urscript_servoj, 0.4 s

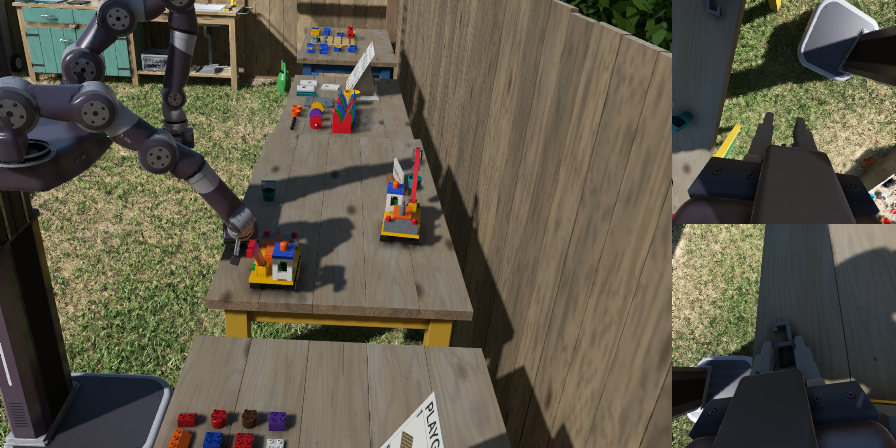R joints -21 94 27 23 68 48 -131, 472 131 819, -10 70 -71, 99 14 0, 31. L joints 20 39 19 135 0 -13 -98, 270 267 982, -1 0 -100, -98 -22 1, 30. Torso joints 876. Base. Camera 731 -1386 1677, 1 89 -46, 100 1 4
servoj([-0.3592, 1.6361, 0.4765, 0.4073, 1.1782, 0.8447, -2.2833]) # right
rq_move(172) # right
servoj([0.3571, 0.6781, 0.3374, 2.3640, 0.0026, -0.2346, -1.7080]) # left
rq_move(173) # left
set_torso([0.876])
set_base([0.000, 0.000, 0.0000])

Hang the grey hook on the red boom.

servoj([-0.3595, 1.5349, 0.5479, 0.4509, 1.1855, 0.8414, -2.3007]) # right
rq_move(255) # right
set_base([0.000, 0.000, 0.0002])
